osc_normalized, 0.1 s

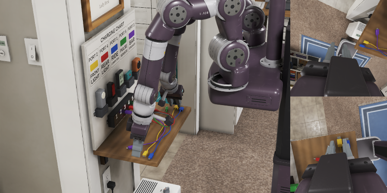R 388 -186 31, 1 -51 -86, -100 -1 0, 27. L 351 348 129, 17 2 -98, 17 -99 1, 27. Base. Camera -161 1501 983, 34 -82 -46, -93 -36 -4

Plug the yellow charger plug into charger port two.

[-0.004, -0.003, -0.017, 0.000, 0.000, 0.000, 0.43, 0.000, 0.000, 0.000, 0.000, 0.000, 0.000, 0.43, 0.000, 0.000, 0.000]
